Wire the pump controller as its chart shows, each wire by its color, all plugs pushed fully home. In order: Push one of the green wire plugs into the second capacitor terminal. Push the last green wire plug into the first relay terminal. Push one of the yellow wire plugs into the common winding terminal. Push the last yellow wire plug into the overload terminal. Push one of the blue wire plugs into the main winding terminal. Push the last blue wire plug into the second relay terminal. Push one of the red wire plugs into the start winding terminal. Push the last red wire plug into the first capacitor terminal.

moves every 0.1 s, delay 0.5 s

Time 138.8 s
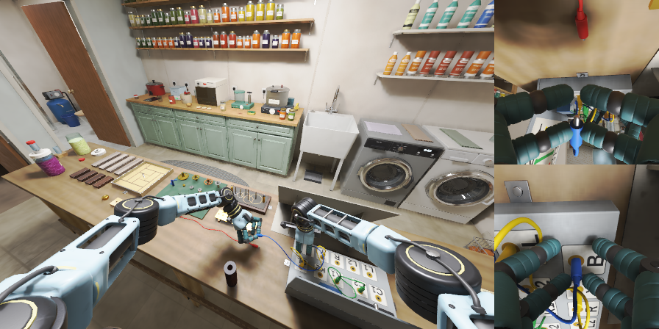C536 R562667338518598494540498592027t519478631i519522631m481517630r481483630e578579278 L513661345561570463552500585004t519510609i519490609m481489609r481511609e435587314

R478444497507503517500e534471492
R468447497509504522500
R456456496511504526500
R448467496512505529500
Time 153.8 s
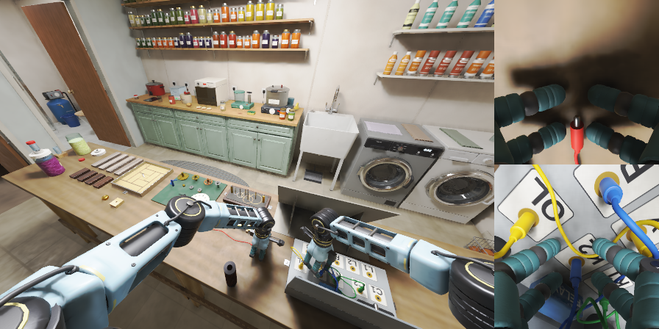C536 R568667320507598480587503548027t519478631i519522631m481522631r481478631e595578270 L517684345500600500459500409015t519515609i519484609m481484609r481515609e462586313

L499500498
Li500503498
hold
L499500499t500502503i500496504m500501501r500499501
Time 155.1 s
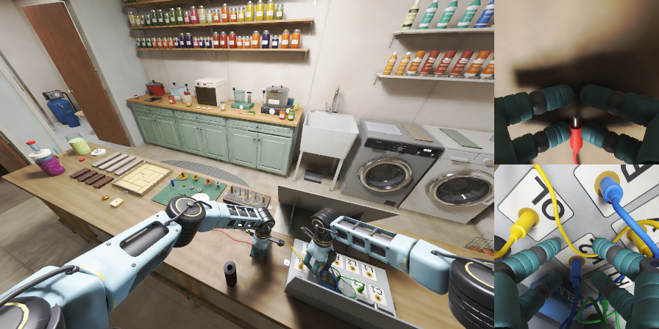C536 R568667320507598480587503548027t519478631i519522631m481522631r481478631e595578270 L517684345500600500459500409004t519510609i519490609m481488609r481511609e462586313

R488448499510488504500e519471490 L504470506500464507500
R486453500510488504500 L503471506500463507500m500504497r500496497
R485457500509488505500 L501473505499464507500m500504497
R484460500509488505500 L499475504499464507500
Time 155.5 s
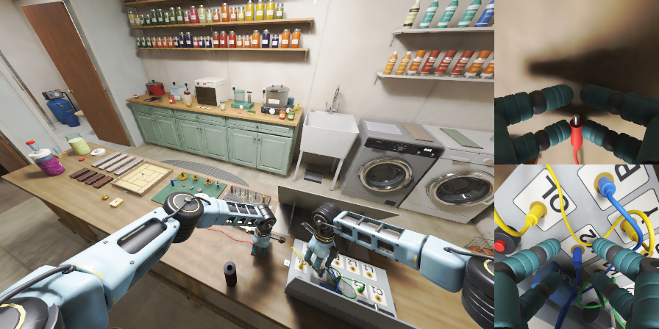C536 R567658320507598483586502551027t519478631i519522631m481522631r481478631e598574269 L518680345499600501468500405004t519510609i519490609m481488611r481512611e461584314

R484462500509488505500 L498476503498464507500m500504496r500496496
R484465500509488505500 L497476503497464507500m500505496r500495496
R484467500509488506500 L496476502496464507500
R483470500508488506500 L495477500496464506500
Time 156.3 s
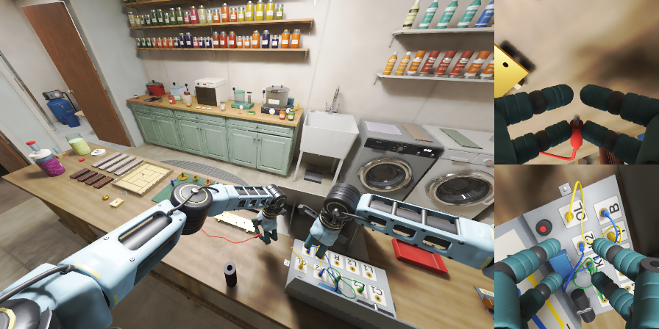C536 R557629321499600507568496573027t519478631i519522631m481522631r481478631e609560262 L518662349485598491549499413004t519510609i519490609m481489610r481511610e468577315

R482479501508488508500 L491479493493464503500r500494496
R482481501508488508500 L490480492493464502500
R482482501507488508500 L491480490493464501500m500506496
R482485500507488508500 L490480489493464500500
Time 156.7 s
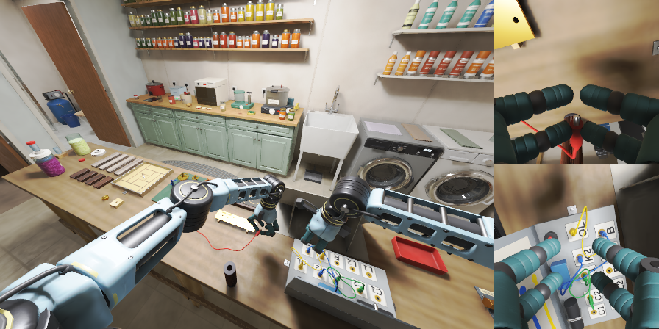C536 R552620322489598516558493581027t519478631i519522631m481522631r481478631e611557259 L517655349485597479581499442004t519510609i519490609m481489609r481511609e469575315

R482486501507488509500 L491480488492464500500
R482488500506488509500 L491481487492464499500
R482490501506488510500 L492482485492464498500
R482492501506488510500 L493483484493464497500r500493496
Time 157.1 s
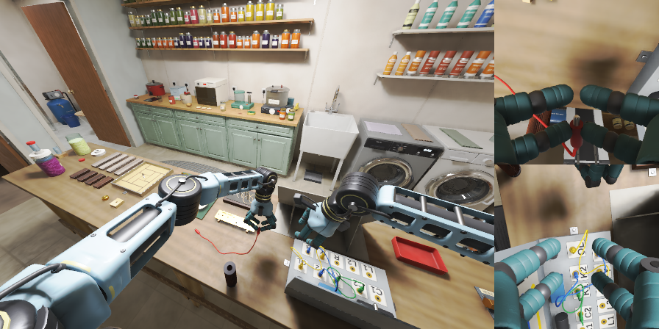C536 R545612323478595523546489588027t519478631i519522631m481522631r481478631e612556257 L514648347494594467598499481004t519510609i519490609m481489609r481511609e462573318

R482493501506488510500 L493483483493464497500e454493496
R482495501505488510500 L494483483493464496500m500506495e454492493
R482497501505488510500 L495484482493463496500
R482499501504488510500 L496484482494463495500m500507495
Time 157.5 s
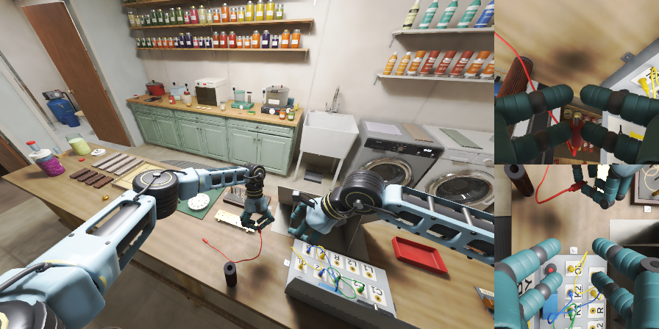C536 R539608324466590526535486593027t519478631i519522631m481522631r481478631e614557256 L512641343510591460597499523004t519510609i519490609m481489609r481511609e449570320

R483502501504488510500 L497486482495464494500
R484504501503488510500 L498487483496465494500
R484505502503489510500 L500488483496467494500
R486506501503490509500e494512505 L500490485497471494500
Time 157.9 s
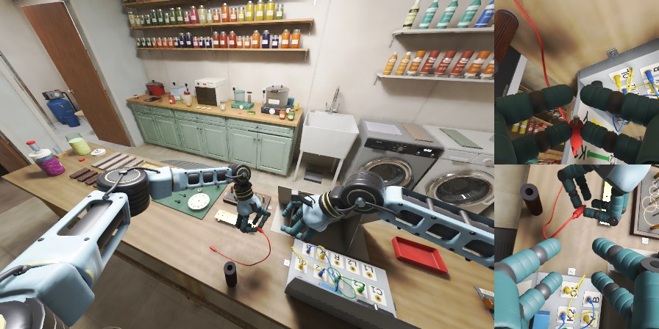C536 R533605324452584526523484596027t519478631i519522631m481522631r481478631e614560256 L510635338531587462579499562004t519510609i519490609m481489609r481511609e433568319

R487507501502492507500 L501493488497477495500
R489508501502495505500 L501495492498484496500r500493495
R490507500501497503500 L501497495499491498500
R493505500 L500498497m500508495
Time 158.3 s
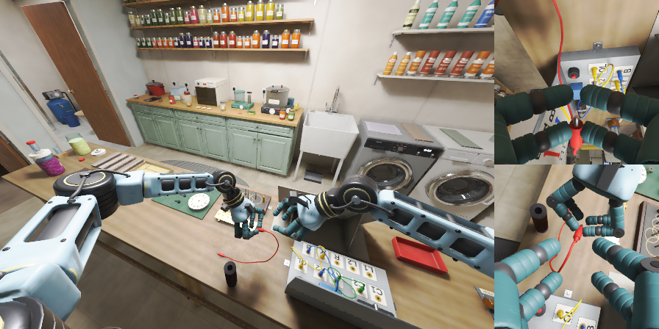C536 R527606325439576521511482598027t519478631i519522631m481522631r481478631e613565257 L510631333550583475546499589004t519510609i519490609m481489609r481511609e418566314

hold
hold
L500499498500500500500r500492495
hold
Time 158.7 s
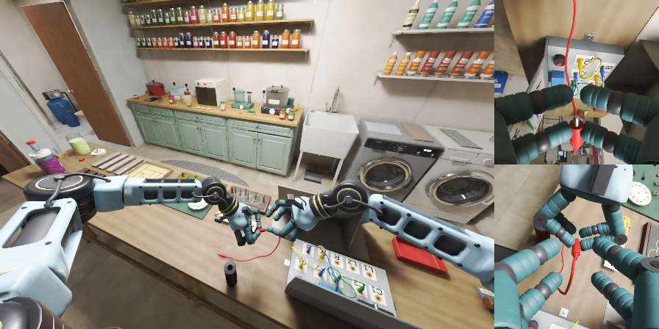C536 R522608326431571517504480598027t519478631i519522631m481522631r481478631e611569259 L511628330559580488521500598004t519510609i519490609m481489609r481511609e409564310

hold
hold
R498502499500500501500
R496506499501500503500 Lm500508495
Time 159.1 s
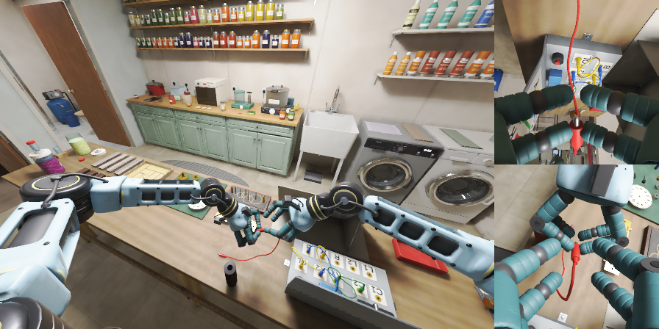C536 R521609326431570517503480598027t519478631i519522631m481522631r481478631e610570259 L511628329560579489519500598004t519510609i519490609m481489609r481511609e408564309

R494508499501500504500
R493509499501500504500
R491509500 Lm500509495
R488509501500500502500
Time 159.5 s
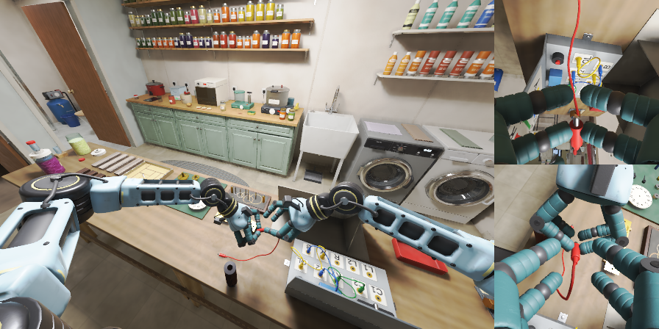C536 R521609326431570517503480598027t519478631i519522631m481522631r481478631e610570260 L510628329560579489519500598004t519510609i519490609m481489609r481511609e408564309

R489508501
R491506500 L500500499
hold
hold
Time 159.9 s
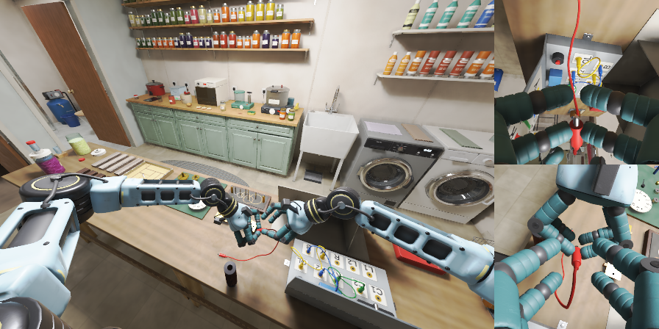C536 R519612326428567517504479598027t519478631i519522631m481522631r481478631e609572259 L510628329560579489519500598004t519510609i519490609m481489609r481511609e408564309

hold
hold
Lr500491494
Lm500509494
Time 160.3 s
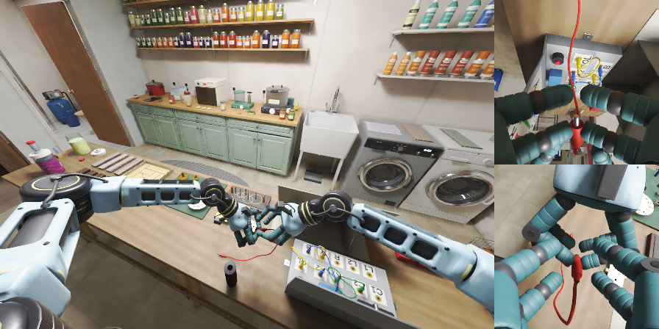C536 R515615327427566517504479598027t519478631i519522631m481522631r481478631e607574261 L511628329560579489519500598004t519510609i519490609m481489610r481511609e408564309

R501500498
hold
hold
Lm500509493
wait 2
Rm500495501r500504501
Rm500491498r500509498
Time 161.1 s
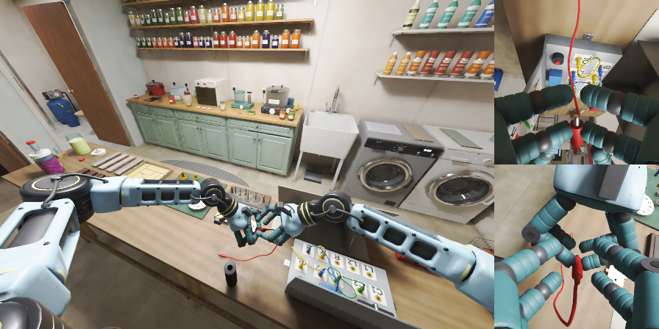C536 R515615327427566517504479598027t519478631i519522631m481522631r481478631e607574261 L511628329560579489519500598004t519510609i519490609m481489610r481511609e408564309

hold
Rm500491497r500509497 Lr500490494
Rm500491497r500509497
Rm500492497r500508497
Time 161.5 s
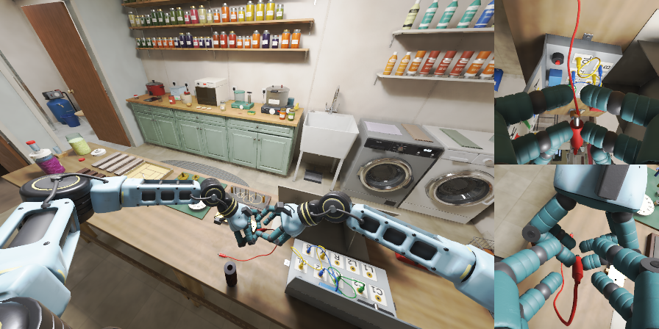C536 R515615327427566517504479598027t519478631i519522631m481522631r481478631e607574261 L510628329560579489519500598004t519510609i519490609m481490609r481511609e408564309

Rm500492497r500508497 Lr500490493
Rm500492496r500508496
hold
Lm500509493
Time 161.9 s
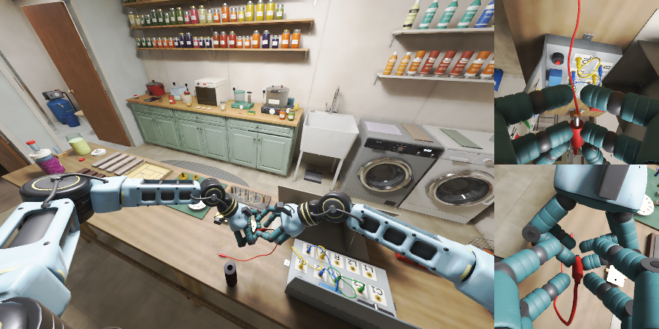C536 R515615327427566517504479598027t519478631i519522631m481513629r481487629e607574261 L510628329560579489519500598004t519510609i519490609m481490609r481511609e408564309

hold
Lm500509492
hold
Lr500490492
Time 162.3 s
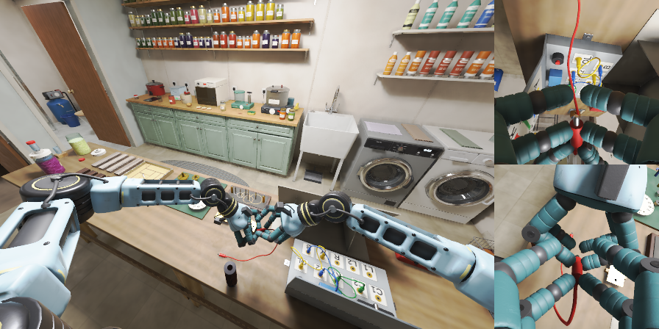C536 R515615327427566517504479598027t519478631i519522631m481509628r481491628e607574261 L511628329560579489519500598004t519510609i519490609m481490609r481511610e408564309

Lt500510500i500490500m500499494r500500494
Lm500497494r500502494
Lm500496495r500504495
Lm500496497r500505497
Lm500494502r500506502
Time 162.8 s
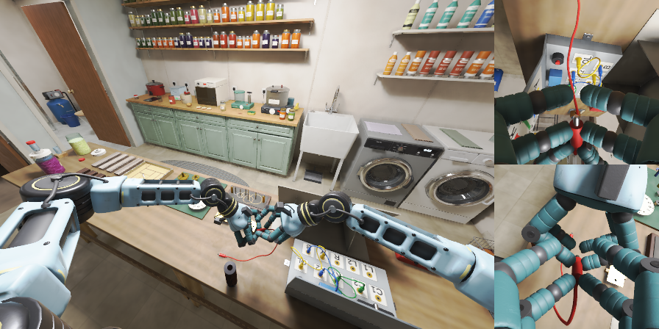C536 R515615327427566517504479598027t519478631i519522631m481509628r481491627e607574261 L511628329560579489519500598004t519510609i519490609m481489609r481511610e408564309

Lm500495505r500506505
Lm500496505
hold
hold
